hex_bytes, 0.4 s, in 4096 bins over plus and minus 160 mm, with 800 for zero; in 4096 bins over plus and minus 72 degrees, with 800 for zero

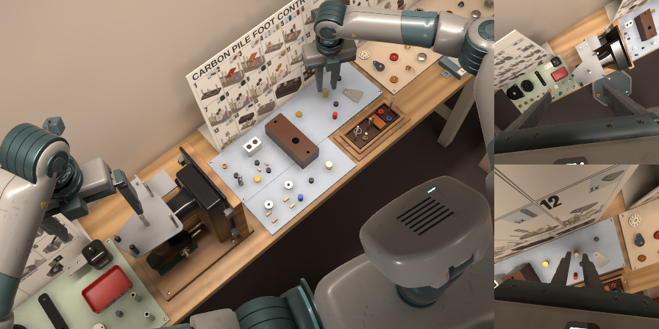R 113 1207 823, 1 100 0, 99 -1 17, 28. L -338 860 321, 0 100 0, 94 0 33, 128. Base. Camera 1260, -8 90 44, 100 9 0

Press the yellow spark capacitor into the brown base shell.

80580891680C8027FFC89800800800800800800000800800800
